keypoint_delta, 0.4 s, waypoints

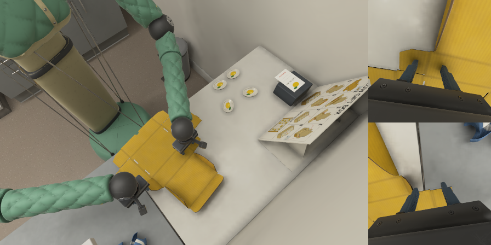R -263 904 113, -1 100 -1, -66 -1 -75, 56. L -77 952 326, 0 100 0, -65 0 -76, 57. Base. Camera 967, -9 90 43, 100 10 0

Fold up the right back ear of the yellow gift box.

R530499533504499506497500500 L500506500495500496501501502 B500500500
